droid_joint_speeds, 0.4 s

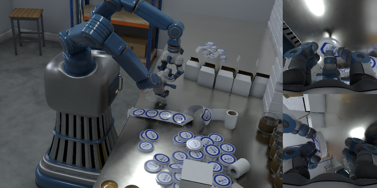R joints 44 45 29 115 54 34 36, 472 -107 77, 30 86 -41, -15 -38 -91, 62, tips 0 -43 113, 15 41 114, -15 41 114. L joints -65 70 -62 83 43 66 161, 484 -81 119, 0 0 -100, 94 -34 0, 41, tips 0 29 116, 17 -34 117, -16 -36 118. Torso joints 69. Camera 639 -1519 803, -17 85 -49, 97 23 6

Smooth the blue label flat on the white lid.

[-0.04, 0.04, 0.02, -0.02, 0.03, -0.05, -0.01, 0.46, 0.000, 0.000, 0.000, 0.000, 0.000, 0.000, 0.000, 0.000, 0.000, 0.00, 0.00, 0.00, 0.00, 0.00, 0.00, 0.00, 0.77, 0.000, 0.000, 0.000, 0.000, 0.000, 0.000, 0.000, 0.000, 0.000, 0.000]
